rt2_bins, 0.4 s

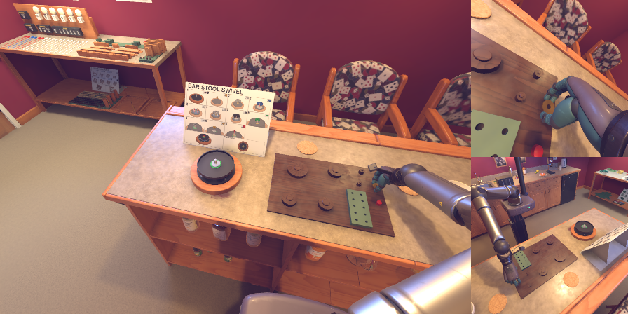R 673 -288 24, 0 0 -100, 98 -19 0, 26, tips 15 25 125, 24 65 125, 6 67 126, -10 40 64, -21 39 58. Base. Camera 21 169 773, 67 15 -73, 22 -98 0

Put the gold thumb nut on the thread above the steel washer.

0 128 129 160 128 128 128 224 128 128 128 128 127 127 128 127 129 128 128 126 128 128 127 128 128 128
